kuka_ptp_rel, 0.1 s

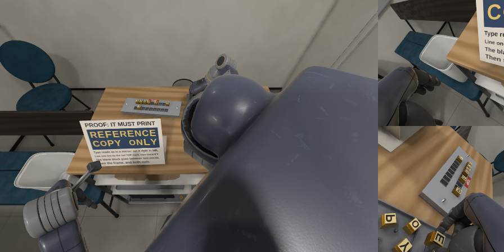R joints 102 49 -52 67 74 -94 -77, 295 -586 64, 0 0 -100, 88 47 0, 6, tips 15 32 124, 15 61 126, 7 44 68, -10 40 60, -21 40 54. L joints -34 17 -6 108 -21 -95 32, 428 3 97, 0 0 -100, -100 0 0, 96, tips 15 12 123, 21 -106 124, 4 -106 125, -13 -107 122, -28 -104 102. Torso joints 587. Base. Head -62 54. Camera 66 -67 638, 27 -52 -81, -88 -47 0

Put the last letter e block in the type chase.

R: PTP_REL {A1 -1.36, A2 -2.60, A3 4.13, A4 2.54, A5 -4.55, A6 0.64, A7 4.94}
R: GRIP(0.0)
